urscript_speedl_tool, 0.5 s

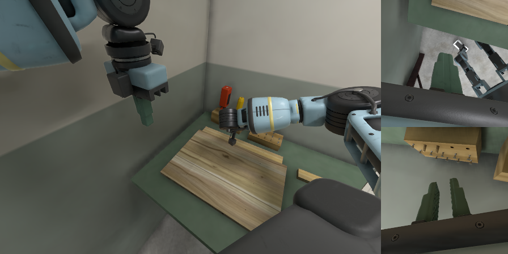R 301 414 490, 78 50 39, -61 42 68, 18. L -99 192 255, 0 100 -1, 84 0 -54, 0. Base. Head -25 40. Camera 532, 0 64 76, 100 0 0

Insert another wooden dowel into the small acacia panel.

speedl(in_tool([0.022, -0.021, 0.075, 0.09, -0.21, 0.69]), a=5) # right
rq_move(214) # right
speedl(in_tool([0.000, 0.000, 0.000, 0.00, 0.00, 0.00]), a=5) # left
rq_move(255) # left
set_base([0.000, 0.000, 0.000])
set_head([0.00, 0.00])
